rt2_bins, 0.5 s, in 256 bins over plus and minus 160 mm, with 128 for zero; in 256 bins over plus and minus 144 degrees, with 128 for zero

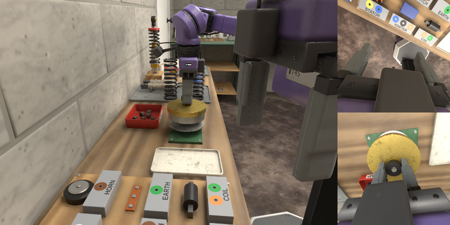R 417 -143 118, 0 0 -100, 22 98 0, 33. L 451 330 241, 0 0 -100, 0 -100 0, 94. Base. Camera 592 517 352, -16 -91 -38, -98 18 -1

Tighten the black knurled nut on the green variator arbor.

0 128 129 128 128 128 76 194 128 128 128 128 128 128 0 128 128 128
